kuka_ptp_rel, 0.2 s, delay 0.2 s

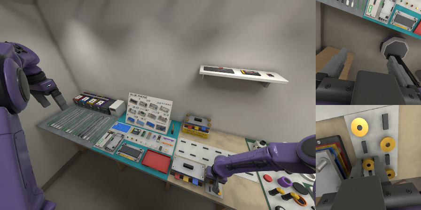R joints 112 23 16 107 -70 -28 75, 426 -244 15, 0 0 -100, -14 -99 0, 27. L joints 154 6 -53 78 48 -98 -24, 416 568 468, 0 0 -100, 0 -100 0, 94. Torso joints 789. Base. Camera 135 18 765, 78 17 -60, 21 -98 0

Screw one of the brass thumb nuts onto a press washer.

R: PTP_REL {A1 2.78, A2 0.83, A3 -0.07, A4 1.98, A5 1.46, A6 -1.32, A7 -0.66}
R: GRIP(17.3)
L: PTP_REL {A1 0.07, A2 -0.03, A3 -0.04, A4 0.09, A5 -0.02, A6 0.04, A7 -0.07}
